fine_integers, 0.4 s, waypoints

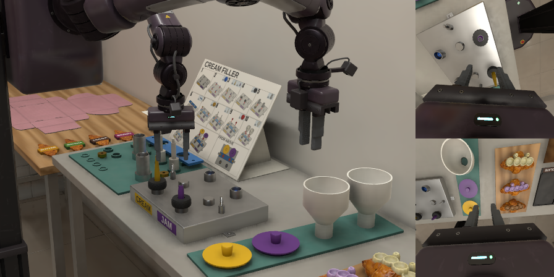R 475 -361 1145, 0 0 -100, 1 -100 0, 28. L 342 12 1019, 0 0 -100, -91 42 0, 56. Base. Camera -366 -1400 1613, 47 82 -33, 87 -50 -1
47468,-36095,114489,-31394,-155,-53,2764,34245,1158,101915,16941,-26445,2,5612,0,0,0

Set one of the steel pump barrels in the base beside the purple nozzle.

47470,-36092,114490,-31409,-156,-59,2764,36395,17044,102193,19063,-24952,-46,5612,-1,-5,-2
